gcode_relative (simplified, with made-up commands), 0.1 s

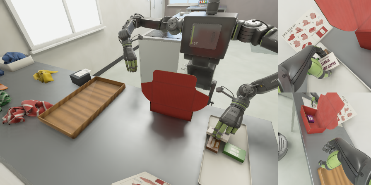R 377 -356 1023, -1 -1 -100, 65 76 -2, 40, tips 15 19 124, 21 74 126, 4 74 126, -13 74 122, -27 76 110. L 532 223 891, 27 -7 -96, -94 21 -28, 53, tips 15 -11 124, 24 -80 126, 6 -80 125, -10 -40 63, -21 -39 57. Base. Camera 1053 153 1450, -65 -46 -60, -54 84 -6

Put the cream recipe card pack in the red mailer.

T1 G91 G1 X0.0 Y0.0 Z0.0 A0.0 B0.0 C0.0 S39.6
T2 G91 G1 X-0.2 Y0.3 Z12.1 A0.0 B0.6 C0.0 S38.8
